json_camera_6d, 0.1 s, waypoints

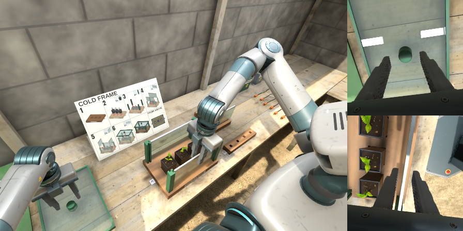R 97 175 725, -8 74 67, 61 57 -56, 28. L -386 309 640, -8 74 67, 80 -36 49, 58. Base. Camera 1612, 7 -74 -67
{"right": {"position": [0.097, 0.175, 0.725], "rotation": [0.792, -0.357, 0.495, 0.605, 0.567, -0.559], "gripper": 0.028}, "left": {"position": [-0.386, 0.309, 0.640], "rotation": [-0.601, -0.568, 0.562, 0.796, -0.359, 0.488], "gripper": 0.058}, "base": [0.000, 0.000, 0.000]}

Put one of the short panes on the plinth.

{"right": {"position": [0.097, 0.170, 0.721], "rotation": [0.790, -0.365, 0.493, 0.608, 0.567, -0.555], "gripper": 0.028}, "left": {"position": [-0.386, 0.309, 0.640], "rotation": [-0.599, -0.565, 0.567, 0.797, -0.360, 0.485], "gripper": 0.058}, "base": [0.000, 0.000, 0.000]}
